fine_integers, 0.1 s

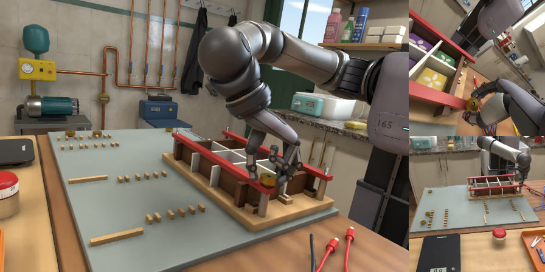R 481 -20 101, 0 0 -100, -88 47 0, 29, tips 13 19 104, 20 60 106, 6 60 105, -8 35 48. Base. Camera 803 257 261, -55 -80 -25, -83 54 12
48092,-2038,10101,-16205,26886,-2,2889,1278,1870,10426,2003,6007,10561,557,6029,10544,-844,3490,4802,0,0,0

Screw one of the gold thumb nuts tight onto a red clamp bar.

48062,-1949,10114,-23101,21296,-100,2888,1290,1854,10428,2004,5960,10564,565,5968,10533,-844,3390,5302,3,1,1
